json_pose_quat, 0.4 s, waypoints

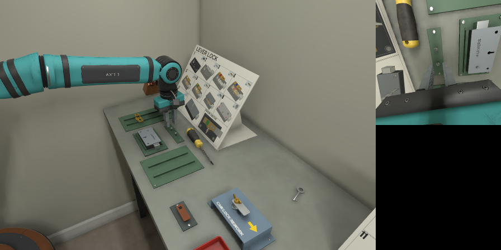R 795 -364 45, 0 0 -100, -93 37 0, 22. Camera 189 -865 574, 68 47 -57, 56 -83 -2
{"arm": {"position": [0.795, -0.364, 0.045], "rotation": [0.001, -0.562, 0.827, -0.001], "gripper": 0.022}}

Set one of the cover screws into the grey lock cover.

{"arm": {"position": [0.796, -0.364, 0.028], "rotation": [0.001, -0.561, 0.828, 0.000]}}
